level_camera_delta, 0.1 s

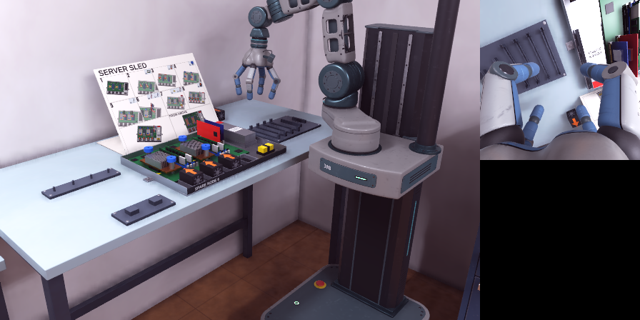R 54 432 1640, -7 99 -8, -94 -4 34, 100, tips 0 -60 157, 59 0 157, 0 60 157, -59 0 157. Base. Camera 584, 0 39 92, 100 0 0

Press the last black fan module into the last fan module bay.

R481500561501488502501t500499500i501500500m500500500r500500500 B500500500
